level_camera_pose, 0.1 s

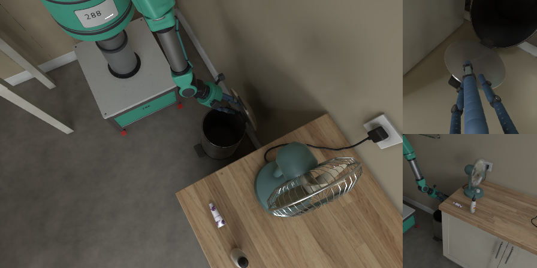R 164 1106 471, 73 69 -1, -69 73 1, 48. Camera 1676, 1 96 29, 100 -1 0
R541777368573569499431573501048

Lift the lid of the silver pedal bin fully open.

R548775371573568499432573501047
